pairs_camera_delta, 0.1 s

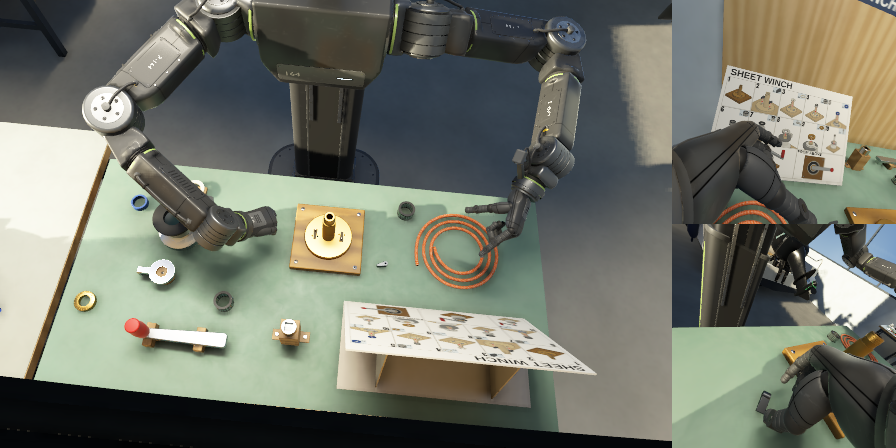R -179 1 1086, -12 25 96, 88 -43 23, 24, tips 13 14 104, 13 64 105, 5 37 62, -8 34 55, -18 33 50. L 287 16 926, -83 35 43, -17 -90 40, 60, tips 13 11 103, 13 -88 104, 5 -37 62, -8 -33 56, -18 -33 50. Camera 1819, 4 -41 -91

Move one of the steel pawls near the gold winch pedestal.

R: position x=-2 y=-4 z=+9 rotation rx=-0.5 ry=-1.4 rz=-3.1 grip=-1 thumb thumb_x=+0 thumb_y=+0 thumb_z=+0 middle middle_x=+0 middle_y=+0 middle_z=+0 ring ring_x=+0 ring_y=+0 ring_z=-1 little little_x=+0 little_y=+0 little_z=+0 | L: position x=+0 y=+0 z=+0 grip=+1 thumb thumb_x=+0 thumb_y=+0 thumb_z=+0 index index_x=+1 index_y=-1 index_z=+0 middle middle_x=+0 middle_y=+0 middle_z=+1 ring ring_x=+0 ring_y=+0 ring_z=+0 little little_x=+1 little_y=+0 little_z=+0
